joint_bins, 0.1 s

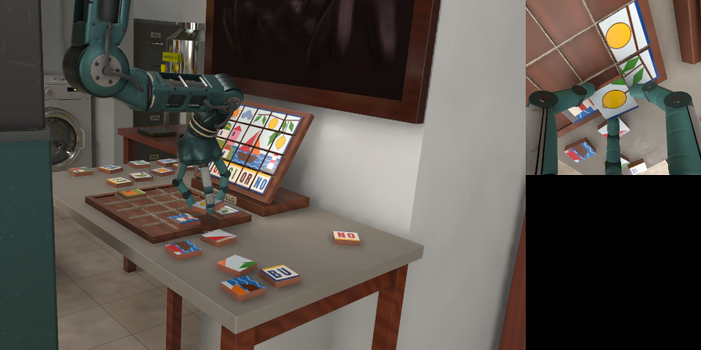R joints -6 -15 103 29 -102 54, 281 66 855, 18 -4 -98, 67 -73 15, 55, tips 0 -37 152, 29 17 152, -33 19 152. Torso joints 841. Base. Camera -206 -912 1195, 52 82 -24, 85 -52 6

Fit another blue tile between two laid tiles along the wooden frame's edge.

129 127 128 129 130 129 69 128 128 128 128 128 128 128 128 128 128 128 128 128
